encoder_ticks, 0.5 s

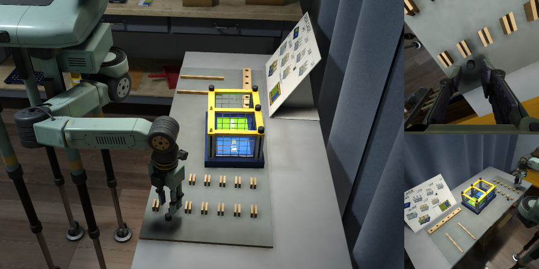R joints 112 100 -81 107 -77 96 -64, 478 -396 896, 0 0 -100, 87 -49 0, 35. Torso joints 611. Base. Camera 636 -1171 1767, -6 78 -62, 100 8 0
3327,3188,1130,3271,1168,3137,1315,35,611,0,0,2048

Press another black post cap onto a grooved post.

3333,3174,1111,3278,1148,3122,1323,35,611,0,0,2048
